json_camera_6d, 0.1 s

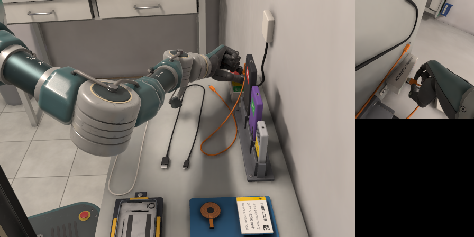R 181 -116 981, 96 23 14, 1 -55 83, 4, tips 18 33 107, 18 59 109, 6 46 61, -10 44 54, -22 43 50. Base. Camera 597, -6 -78 -63
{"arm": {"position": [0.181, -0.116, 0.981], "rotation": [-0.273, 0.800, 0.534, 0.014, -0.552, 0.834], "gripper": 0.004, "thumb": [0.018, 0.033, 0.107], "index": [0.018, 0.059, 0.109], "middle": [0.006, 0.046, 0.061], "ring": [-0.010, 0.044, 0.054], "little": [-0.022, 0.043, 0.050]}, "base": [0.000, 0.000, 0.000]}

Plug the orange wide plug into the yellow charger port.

{"arm": {"position": [0.181, -0.116, 0.981], "rotation": [-0.273, 0.800, 0.534, 0.014, -0.552, 0.834], "gripper": 0.000, "thumb": [0.020, 0.047, 0.099], "index": [0.021, 0.043, 0.100], "middle": [0.006, 0.046, 0.061], "ring": [-0.010, 0.044, 0.055], "little": [-0.022, 0.042, 0.050]}, "base": [0.000, 0.000, 0.000]}
